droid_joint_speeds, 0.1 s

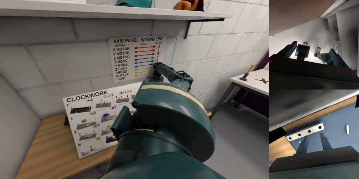R joints 120 113 -115 50 79 -85 -2, 96 -790 844, 0 0 -100, -85 -53 0, 40. L joints 4 27 -48 115 18 -90 60, 292 112 665, 10 -6 -99, 13 -99 7, 110. Torso joints 365. Base. Head -72 34. Camera 56 -84 1311, 25 -79 -57, -95 -31 0

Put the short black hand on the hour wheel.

[0.00, 0.00, 0.00, -0.01, 0.00, 0.00, -0.01, 0.63, 0.00, 0.00, 0.00, 0.01, -0.01, -0.01, 0.01, 0.00, 0.000, -0.057, -0.048, 0.00, 0.00, 0.00]
